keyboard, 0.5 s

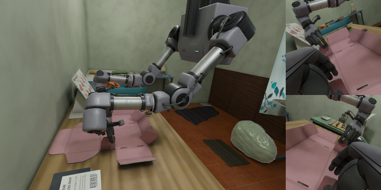R -182 398 831, 29 95 -14, 21 -21 -96, 30, tips 15 24 124, 22 69 126, 5 69 125, -11 40 66, -27 38 59. L -120 400 591, 19 95 26, 27 21 -94, 30, tips 15 -24 124, 22 -69 125, 5 -69 125, -11 -40 66, -27 -37 60. Base. Camera 1256, 2 31 95, 100 -6 0

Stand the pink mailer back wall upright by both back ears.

R> a1 f3 x20 thumb 0 8 0 index -1 -9 0 middle 0 -9 0 L> a1 f3 w1 x17 thumb 0 -6 0 index 0 6 0 middle 0 7 0
